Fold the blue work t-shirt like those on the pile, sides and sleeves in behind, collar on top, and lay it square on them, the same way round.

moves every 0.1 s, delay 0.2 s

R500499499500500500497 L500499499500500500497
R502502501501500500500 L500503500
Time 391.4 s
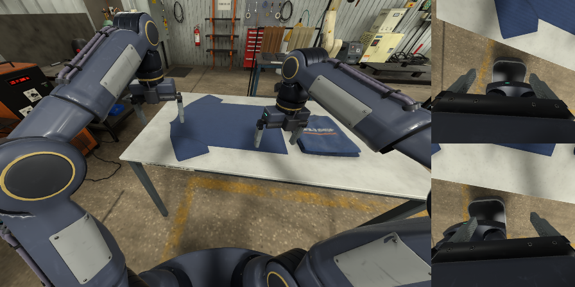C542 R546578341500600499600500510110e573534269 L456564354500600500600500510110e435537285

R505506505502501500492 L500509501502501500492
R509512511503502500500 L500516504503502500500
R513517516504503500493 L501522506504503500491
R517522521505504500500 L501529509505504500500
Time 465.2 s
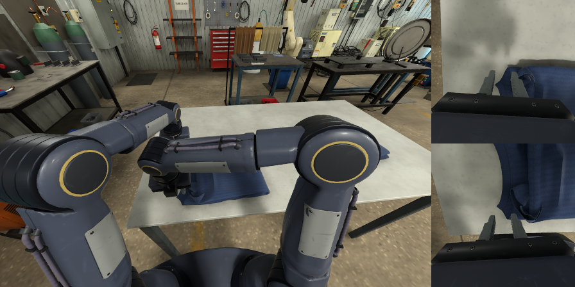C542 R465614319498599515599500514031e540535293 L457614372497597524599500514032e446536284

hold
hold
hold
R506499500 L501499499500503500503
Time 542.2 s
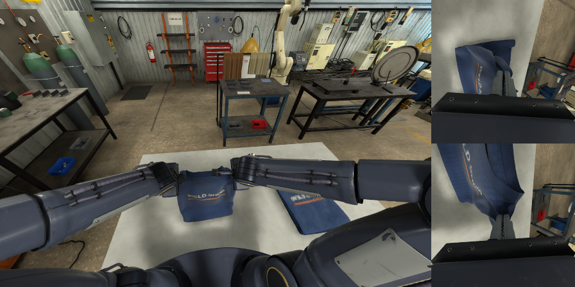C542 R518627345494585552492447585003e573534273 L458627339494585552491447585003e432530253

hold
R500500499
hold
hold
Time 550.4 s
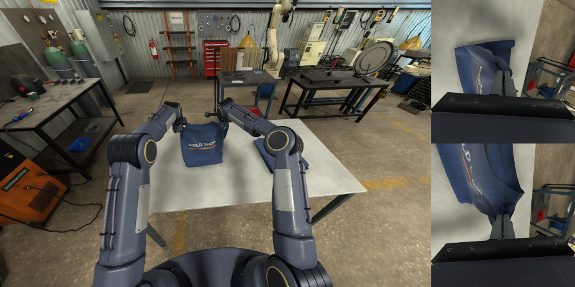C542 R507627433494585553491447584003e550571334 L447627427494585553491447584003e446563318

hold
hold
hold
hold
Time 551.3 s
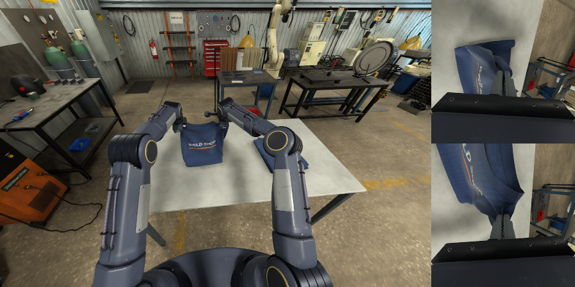C542 R507627433494585553491447584003e549571334 L447627427494585553491447584003e446563318

R501499496 L500499496
R501498492501500500500 L501498492501500500500
R502497487 L502497487
R503497482502500500500 L502497483502500500500
R503498479502500500500 L502498479
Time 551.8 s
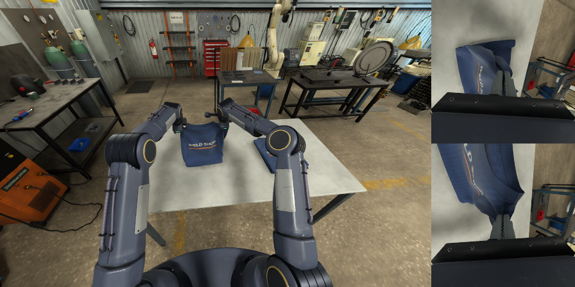C542 R508627431494584554491446584003e551570332 L448627425495584554491446584003e446562317

R504498475502500500500 L503498475502500501500
R504499472502500500500 L503498472502500501500
R504499471502500500500 L503499471502500500500
R503502470502500500500 L503502470502500500500
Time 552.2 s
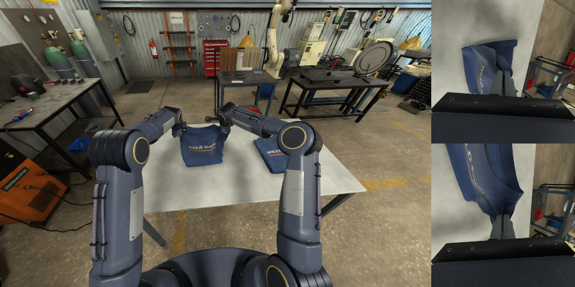C542 R509626421494582556492443582003e557560325 L449626415494583556492443582003e447551308

R502505470502500500500 L503505471502500500500
R503509472 L503509472502500500500
R503511474501500500500 L503512473
R502513474501500500500 L502514474501500501500
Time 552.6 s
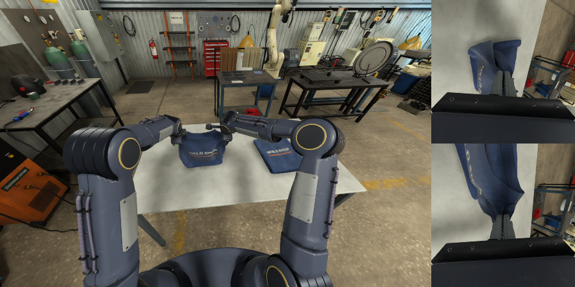C542 R510628410494581559492441580003e559554319 L450628404494581558492441580003e447546301

R502515474502500500500 L502514475502500501500
R502516475 L502515475
R503516476501500500500e500495494 L502516475501500500500
R502517475 L502517476501500500500
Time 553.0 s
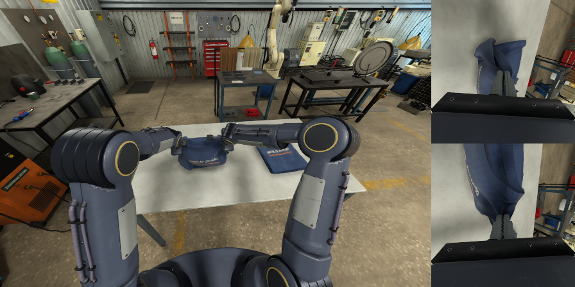C542 R512635399494579561492439579003e559548312 L451635393494579560492439579003e451541294

R503517475501500500500 L503518476501500500500
R502518476 L503518476501500500500
R502519477501500500500 L502519476501500500500
R502520478 L502519478501500500500
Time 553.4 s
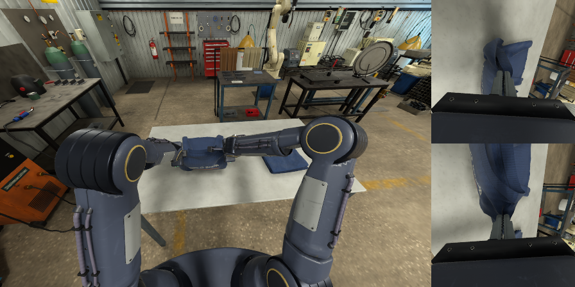C542 R512641390494578562492438578003e559546310 L452642384494579561492438578003e455540292

R502520479501500500500 L502520479501500500500
R502521479 L502521479501500501500
R502522479501500500500 L502521480
R502522480 L502522480501500500500
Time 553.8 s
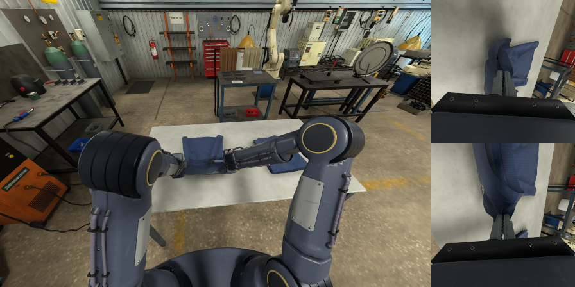C542 R513650381494578563492437577003e557546310 L453650375494578563492437577003e462541292

R502521480501500501500 L501522480
R502521480 L501521480501500500500e523514508
R502522480 L502521480e524516508
R502521480 L503521480
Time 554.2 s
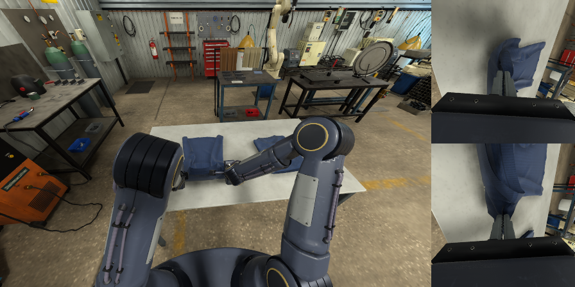C542 R514660373493577564492436576003e558549315 L454660367494577563492436577003e471545294

R502521480 L501521480
R501521479 L502521479
R501521480 L502522479
R502522480 L502522480
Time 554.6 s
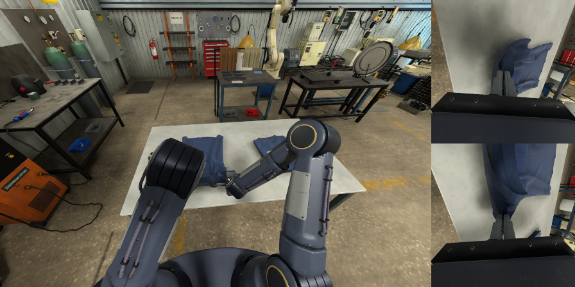C542 R515669365493577564492436576003e558556321 L455669359493577564492436576003e480552297

R502522480 L501522480
R502522480 L501522480e520526510
R501522480 L501522480e520528509
R502521481 L502521481
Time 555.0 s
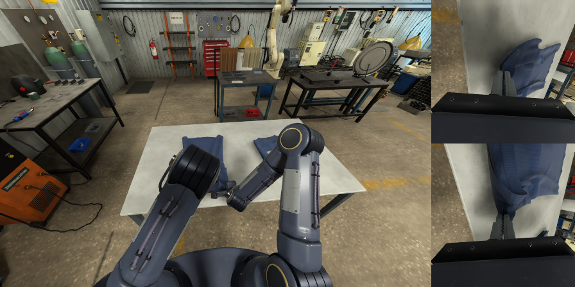C542 R516680355493577564492436576003e557567331 L456680349493577564492436576003e489563303

R502520483 L502519483
R501517486 L501517485
R501514489 L500514488
R501511491 L500511491
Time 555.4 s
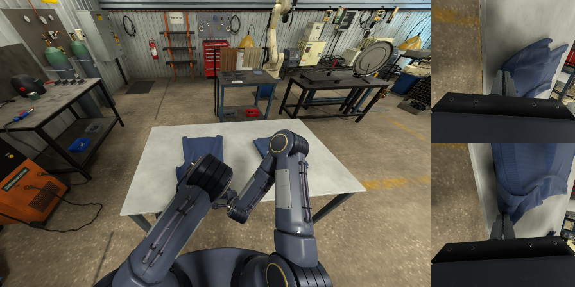C542 R516688349493577564492436576003e555576336 L456687343493577564492436576003e495571305

R500506494 L500507494
R500503496 L500503497
hold
hold
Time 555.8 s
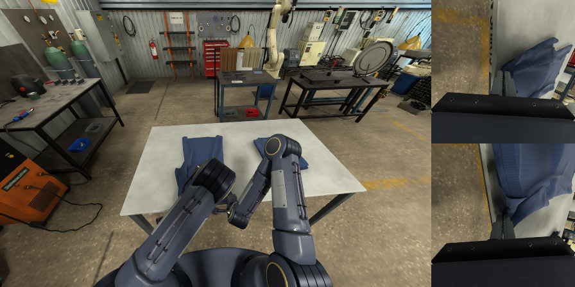C542 R517692346493577564492436576003e554583339 L456692340493577564492436576003e497578307

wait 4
R499499499500501500514 L500499499501500500514
R499499499500501500512 L500500499501500500512
L500500499500500500500
hold
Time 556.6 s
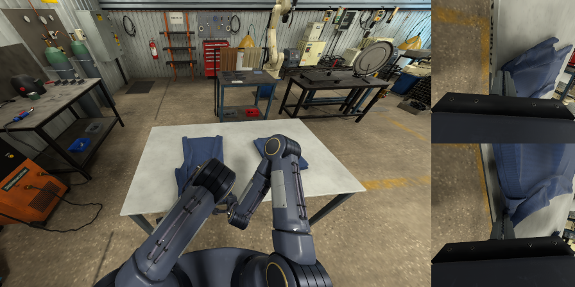C542 R517692346493577564493436576003e554583339 L457692340493576564492436576003e498579307

hold
hold
R500499499501500500516 L499499498500500500515
R500499497 L500499497
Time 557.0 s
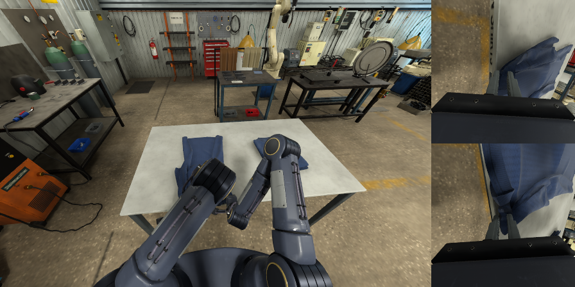C542 R517692346494577564493436576015e554583339 L457692340493577564492436576015e497578308

L500500497
R500500498 Le504503499
R500499496 L499499495
R501497491 L500497491
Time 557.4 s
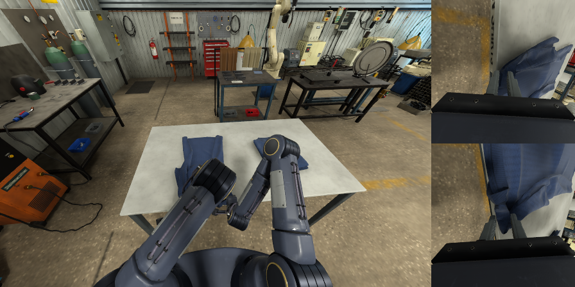C542 R517692346494576564493435576031e553584340 L457692340493577564492436576015e498578307

R501493484 L501493485
R501487479 L502487480
R502481481499501501500 L501481481499502501500
R502479490496505502500 L500478489497505502500e494472484
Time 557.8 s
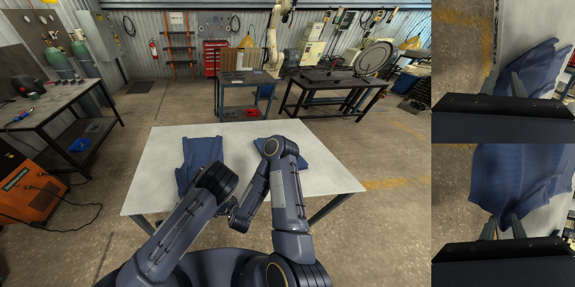C542 R517690341493576564493435576031e552584340 L457690335493577564492436576030e500577304

R504479498494508504503 L497478497495508504503
R507479503492511505500 L493479502492511506500
R511479507492512506504 L489480505491512506504
R513477511491513506500 L485478508491512506500
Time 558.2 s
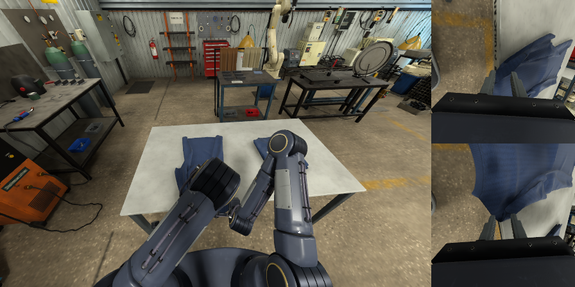C542 R519681338495580560502440580032e559571333 L457681331495580560502440580031e494563299

R515477513491513506500 L483477509491513506500
R516477514491513506500 L482477510491513507500
R518478515491512507504 L480479511491513507504
R518479516491512507500 L480481512491513506500
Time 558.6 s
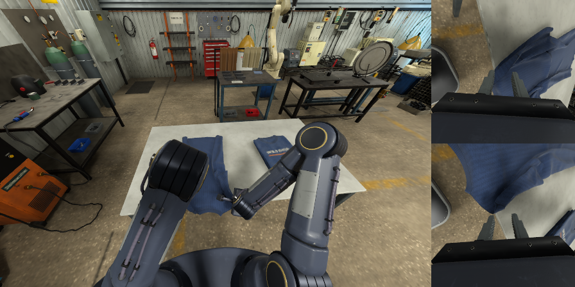C542 R525672343498587550523452585035e569554316 L451672335498587549523452585034e472546294

R516484517491513506500 L481484512491512506500
R514487518491513506500 L481487514492512507500
R512491515492513505500 L483491513493513506500
R510494513494515504500 L487493511493515504500
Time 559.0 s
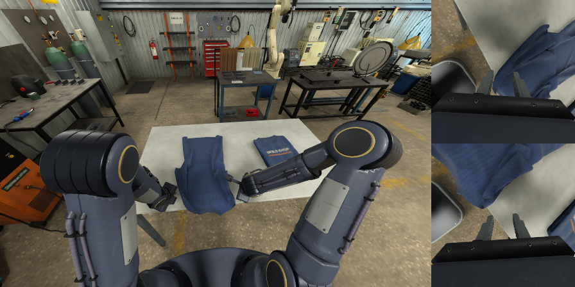C542 R532665349498592539540465584039e572547306 L443665340498592539541465585038e449538290

R508497511494516503500 L489495510494515503500
R507498512494516502500 L490497510494516502500
R507498513494516502500 L491498511494516502500
R506498513495516502500 L490498512495516501500
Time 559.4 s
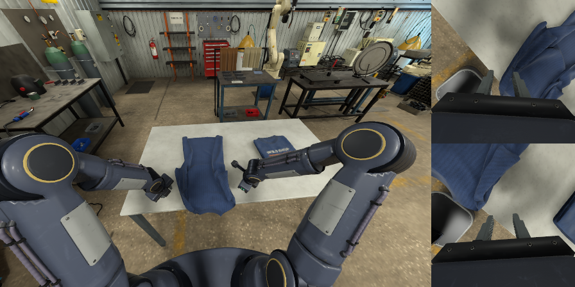C542 R536662356499595530560476577039e575547304 L437662345498595530560477577038e426540288

R506497513495516502500 L491498512495516501500
R506497514495515502500 L490498512495516502500
R506498515494515502500 L490498514495516503500
R506498516494516502500 L490498515494515503500
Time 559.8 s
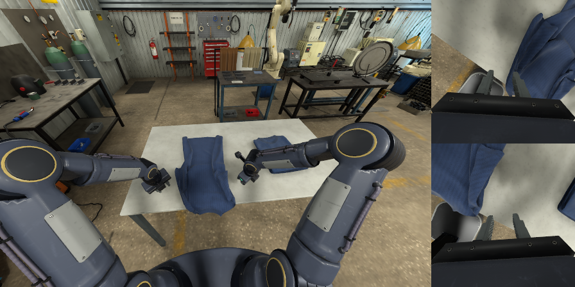C542 R539662361502598522577484562039e575549307 L433662351502598522577484562038e415545289

R506498516495516502500 L490498515494515502500
R506498517495516502500 L490499515495516502500e488516513
R505499517495515502500 L490499515495516502500
R504499518495515502500 L490498516495515502500
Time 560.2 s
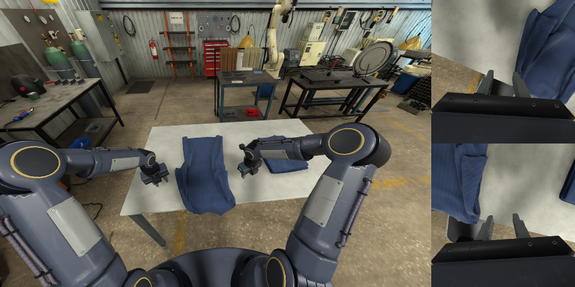C542 R541661369503599513590492543039e576553312 L429661357503599513590492544038e410550294

R504499517495515502500 L491498516495514502500
R504499516495513502500 L492499514495513502500
R503499513496511502500 L493500511496511502500
R502499509498508501500 L495500508498508501500
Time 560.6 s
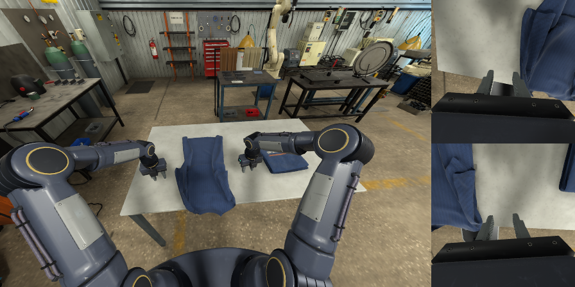C542 R543661376502600505597497523039e575558317 L425660364502600505597497523038e407556299

R502499504499505500500 L497499505499505501500
R501499501
hold
hold
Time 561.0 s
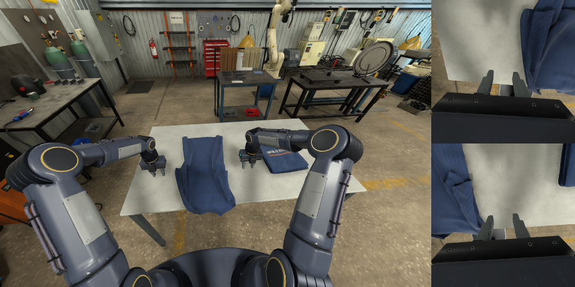C542 R544660381500600500599500510039e574561320 L422661368500600500599500510038e407560303

B501500500
B509502500
B523505501
B536507502
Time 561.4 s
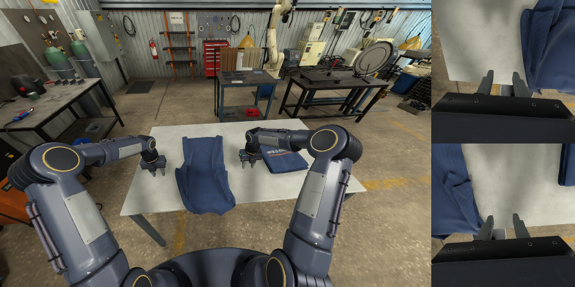C541 R544660381500600500600500510039e574561322 L422660369500600500599500510038e407560305

B540508502
B535508501
B521505501
hold
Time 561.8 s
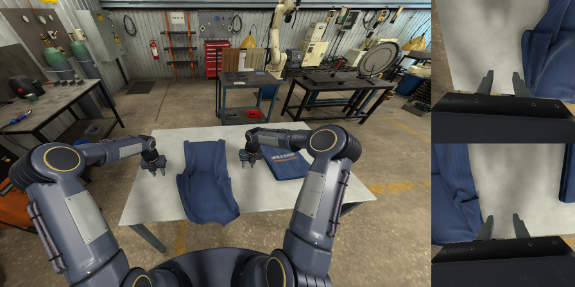C542 R544661381501600500599499510039e575561318 L422661368500600500599500510038e408560301

hold
hold
hold
hold
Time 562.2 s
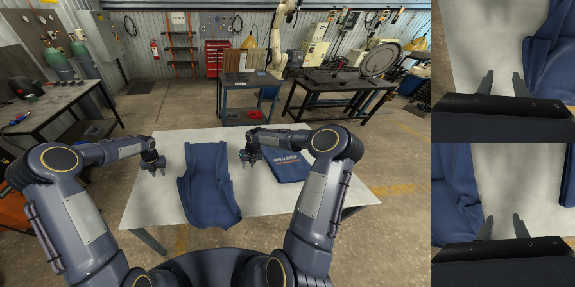C542 R544660381501600500600499510039e574561321 L422660369500600500599500510038e407560304

hold
hold
R496502498 L504502501
R491506497 L508506503
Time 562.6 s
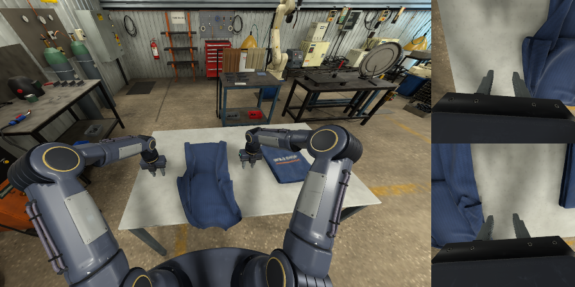C542 R544661381501600500599499510039e574561321 L422661368500600500599500510038e407560303

R486510495 L513510506
R481513493 L517513508
R476516492 L521516510
R473518491 L524519511
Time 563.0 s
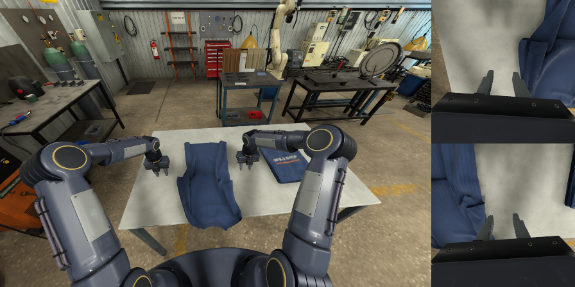C542 R540664380501600500599499510039e572562322 L426664371500600500599500510038e408562306

R472519491 L526520512
R472519491500500501497 L526519512
R472519491 L525519512
R473519490 L524519512
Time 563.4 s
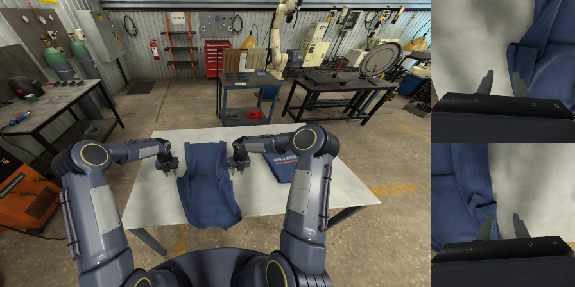C542 R527673376500600500600500510039e564565327 L438673377500600500599500510038e416569316

R474518491 L523517511
R478515493 L520514509501501500497
R483511494 L515511507
R489507496 L510507504
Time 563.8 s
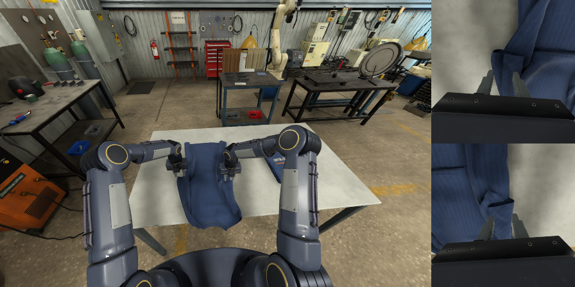C542 R516681373500600500599500510036e557569331 L447681381500600500600500510038e422576323

R494503498 L506503501
L502500500
hold
hold
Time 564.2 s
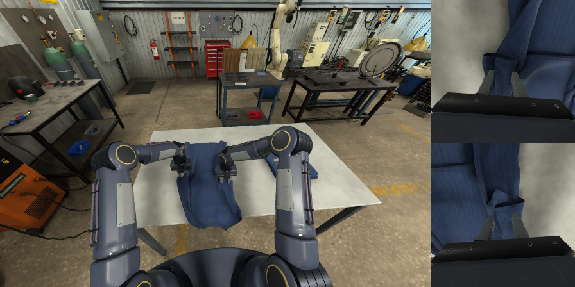C542 R513683372500600500600500510036e554570332 L450683383500600500600500509035e424578324

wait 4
R501499499
hold
hold
hold
R498505497e500506503 L495506502
R496512494e498509505 L491514504
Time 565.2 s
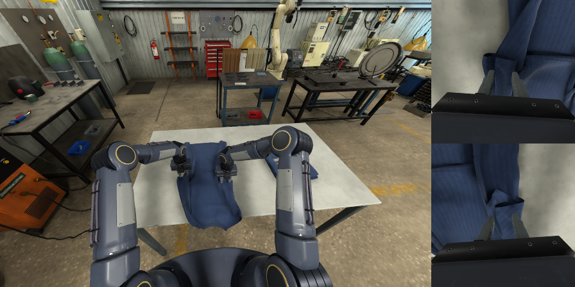C542 R513683372500600500600500510036e554570332 L450683383500600500600500509035e424578324

R497517495 L493520503
R499517498 L497521501
R501517499 L500519499
R500514499 L500515499
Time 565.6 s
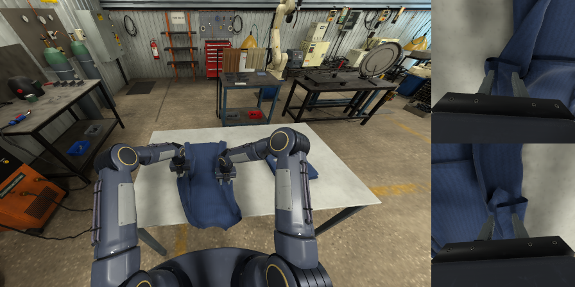C542 R512687371500600500600500510036e554572334 L448688384500600500600500509035e424582326

R500510499 L500511499
R500506499 L500507499
R500503499 L500504499
R500501499500501500495 L501502499500500500495
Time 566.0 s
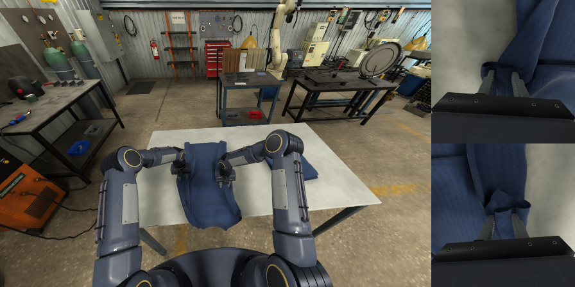C542 R512693371500600500600500510036e552576336 L448695384500600500600500509035e424587328

R499500499
R498500499500500500490 L502500499500500500490
R497499499 L503500499
R497499499501500500495 L504500499500500500490
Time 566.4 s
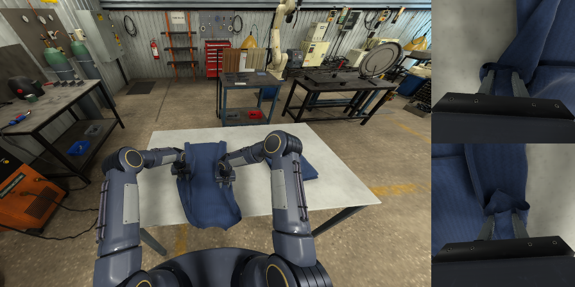C542 R512695371500600500600500509026e551577337 L448696385500600500600500509035e424587328

R497499499 L504500499500500500495
R497499499500500500494 L504500499500500500490
R497499499 L503500499
R497500499500500500497 L503500499500500500496
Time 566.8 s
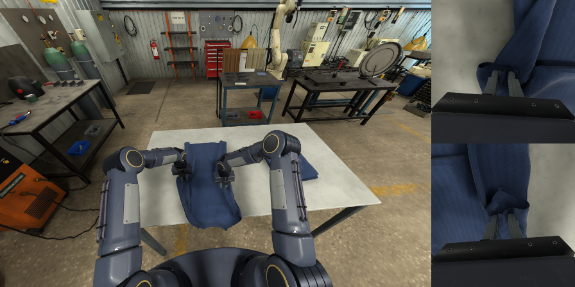C542 R511694371500600500600500509015e550577337 L449696385500600500600500509015e425588328

R497500499 L503500499
R498499499500500500494 L503500499500500500494
R497499498500500500494 L503500499500500500494
R496499498 L503500499
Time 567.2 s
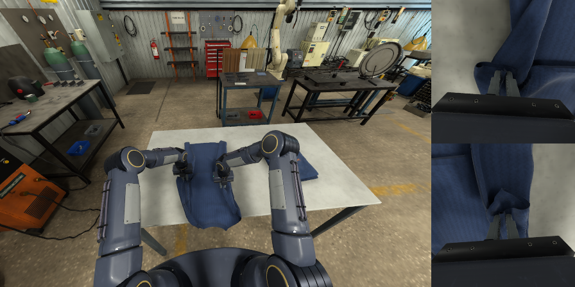C542 R509695370500600500600500509012e549577337 L450696385500600500600500509011e426588328

hold
hold
hold
hold
